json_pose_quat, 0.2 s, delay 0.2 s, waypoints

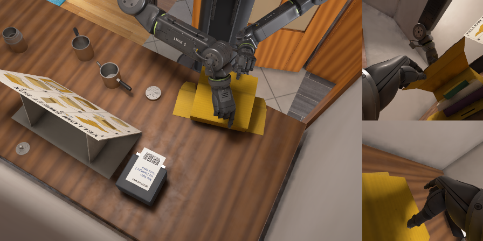R 481 133 898, -2 -2 -100, 79 61 -2, 61, tips 12 -11 103, 12 89 104, 5 36 62, -8 34 56, -18 33 50. L 331 141 882, 93 10 -36, -35 -4 -93, 0, tips 14 -48 102, 13 -59 105, 5 -40 53, -9 -36 47, -18 -35 43. Base. Camera 934 124 1758, -40 -11 -91, -33 94 3
{"right": {"position": [0.481, 0.133, 0.898], "rotation": [0.004, -0.439, -0.898, 0.012], "gripper": 0.061, "thumb": [0.012, -0.011, 0.103], "index": [0.012, 0.089, 0.104], "middle": [0.005, 0.036, 0.062], "ring": [-0.008, 0.034, 0.056], "little": [-0.018, 0.033, 0.050]}, "left": {"position": [0.331, 0.141, 0.882], "rotation": [0.423, -0.612, 0.551, -0.379], "gripper": 0.000, "thumb": [0.014, -0.048, 0.102], "index": [0.013, -0.059, 0.105], "middle": [0.005, -0.040, 0.053], "ring": [-0.009, -0.036, 0.047], "little": [-0.018, -0.035, 0.043]}, "base": [0.000, 0.000, 0.000]}

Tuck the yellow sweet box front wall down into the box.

{"right": {"position": [0.475, 0.135, 0.882], "rotation": [0.010, -0.439, -0.898, 0.023], "thumb": [0.012, -0.011, 0.104], "middle": [0.005, 0.037, 0.062], "little": [-0.017, 0.033, 0.050]}, "left": {"position": [0.332, 0.141, 0.881], "rotation": [0.420, -0.610, 0.554, -0.380], "thumb": [0.015, -0.063, 0.095], "index": [0.016, -0.043, 0.100], "middle": [0.006, -0.038, 0.053], "little": [-0.018, -0.034, 0.044]}}
